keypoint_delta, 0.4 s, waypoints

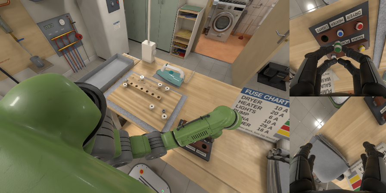R 591 563 24, 0 100 1, -29 -1 96, 126, tips 18 -74 147, 18 74 147, -18 74 147, -18 -74 147. L 336 643 223, 11 99 10, -62 -1 78, 17, tips 18 16 147, 18 -17 147, -18 -8 143, -18 7 144. Base. Head 37 53. Camera 767, 0 80 61, 100 0 0

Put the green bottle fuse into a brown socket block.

R500500500r500500500 L533525460511500488492499511t500491497i499513496m500503500r500498499 B500500500 E500500
